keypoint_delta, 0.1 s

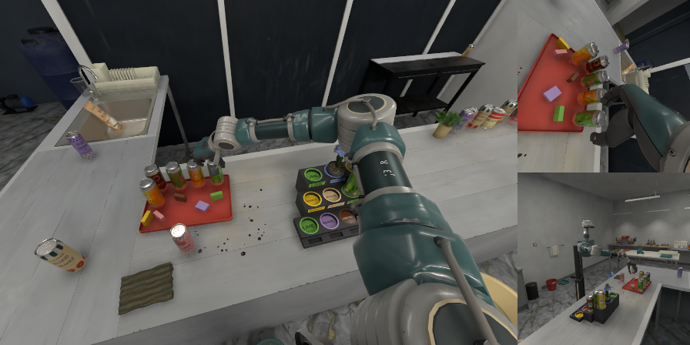R -170 499 522, 8 93 36, -97 0 23, 63, tips 15 8 125, 23 86 125, 7 86 125, -10 40 66, -21 39 59. Base. Head -28 46. Camera 718, 0 72 69, 100 0 0

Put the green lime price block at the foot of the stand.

R496533498491499521478498494t500500500i500500500r500500500l500500500 B500500500 E499500
